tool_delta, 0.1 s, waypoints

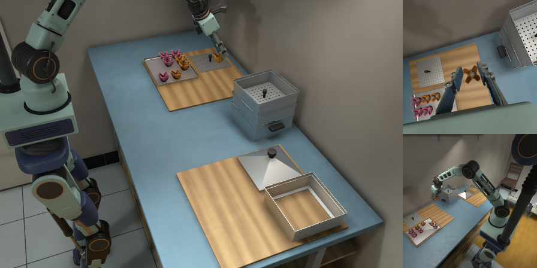R 83 759 1407, 42 89 17, 37 0 -93, 43. Base. Camera 1822, 0 65 76, 100 0 0

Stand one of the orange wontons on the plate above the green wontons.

R557581492499500502498 B500500500
